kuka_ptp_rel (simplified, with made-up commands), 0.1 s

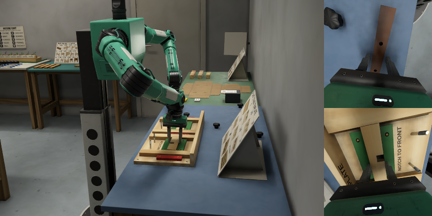R joints 66 58 -108 124 -123 68 -14, 369 -253 45, -4 0 -100, -100 0 4, 41. L joints 66 73 -122 131 42 -57 -29, 281 336 22, 0 0 -100, -97 25 0, 48. Torso joints 798. Base. Camera 616 -1826 681, -18 94 -29, 98 18 -3

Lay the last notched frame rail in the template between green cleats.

R: PTP_REL {A1 -0.18, A2 0.09, A3 -0.04, A4 0.21, A5 -0.82, A6 -0.09, A7 0.44}
R: GRIP(28.1)
